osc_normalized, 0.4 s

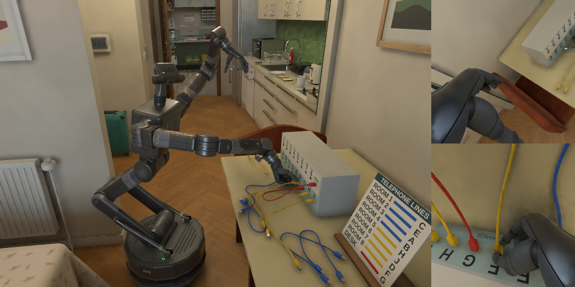R 777 -134 846, 94 -31 -13, -14 -2 -99, 2, tips 17 35 124, 16 59 126, 6 45 63, -10 43 56, -22 41 51. L 399 300 1266, 0 0 -100, -100 0 0, 96, tips 15 12 123, 21 -106 124, 4 -106 125, -13 -107 122, -28 -104 102. Base. Camera 740 -1350 1557, -25 88 -40, 96 26 -2

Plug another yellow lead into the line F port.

[-0.006, -0.001, 0.006, 0.000, 0.000, 0.000, 0.75, -0.014, -0.052, 0.004, -0.005, 0.055, -0.002, 0.000, -0.006, 0.032, 0.001, -0.008, 0.014, 0.003, -0.010, 0.016, 0.000, 0.000, 0.000, 0.000, 0.000, 0.000, -1.00, 0.000, 0.000, 0.000, 0.000, 0.000, 0.000, 0.000, 0.000, 0.000, 0.000, 0.000, 0.000, 0.000, 0.000, 0.000, -0.001, 0.000, -0.001]
